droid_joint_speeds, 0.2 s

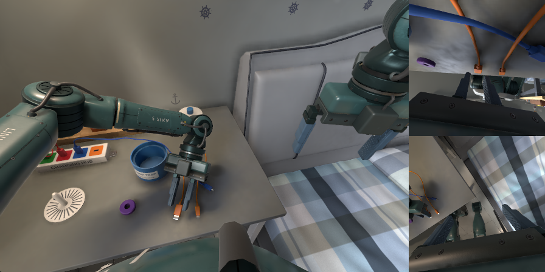R joints 109 52 -90 120 -72 97 -111, 369 -192 997, 0 0 -100, 0 -100 0, 110. L joints 84 20 -112 83 -55 98 -132, 320 108 794, -75 14 -64, -19 -98 0, 29. Torso joints 318. Base. Camera 111 11 1250, 71 10 -69, 14 -99 0

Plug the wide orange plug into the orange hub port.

[0.00, 0.00, 0.00, 0.00, 0.00, 0.00, 0.00, 0.00, -0.11, -0.01, -0.04, -0.02, -0.09, -0.09, -0.03, 0.73, -0.001, 0.000, 0.000, 0.00]
